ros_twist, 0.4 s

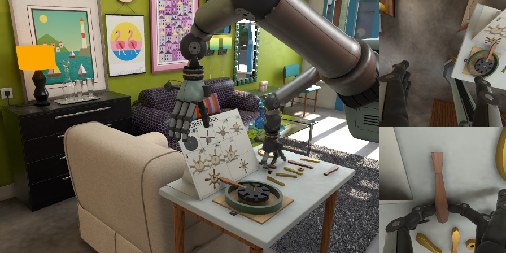R 525 -278 2, 0 -5 -100, -7 -100 5, 20, tips 0 -21 129, 23 102 129, 0 17 131, -23 100 132. L 478 365 351, 0 0 -100, 9 -100 0, 126, tips 0 76 145, 23 -74 147, 0 -74 147, -23 -74 147. Base. Camera -109 1091 640, 61 -74 -29, -77 -64 1

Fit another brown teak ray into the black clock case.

right_twist: {linear: {x: 0.000, y: -0.001, z: 0.006}, angular: {x: 0.00, y: 0.00, z: 0.00}}
right_gripper: {position: 0.005}
right_thumb: {thumb_x: 0.000, thumb_y: 0.003, thumb_z: -0.002}
right_index: {index_x: 0.000, index_y: -0.011, index_z: 0.010}
right_middle: {middle_x: 0.000, middle_y: -0.003, middle_z: -0.004}
right_ring: {ring_x: 0.000, ring_y: -0.012, ring_z: 0.011}
left_twist: {linear: {x: 0.000, y: 0.000, z: 0.000}, angular: {x: 0.00, y: 0.00, z: 0.00}}
left_gripper: {position: 0.126}
left_thumb: {thumb_x: 0.000, thumb_y: 0.000, thumb_z: 0.000}
left_index: {index_x: 0.000, index_y: 0.000, index_z: 0.000}
left_middle: {middle_x: 0.000, middle_y: 0.000, middle_z: 0.000}
left_ring: {ring_x: 0.000, ring_y: 0.000, ring_z: 0.000}
cmd_vel: {linear: {x: 0.000, y: 0.000}, angular: {z: 0.000}}
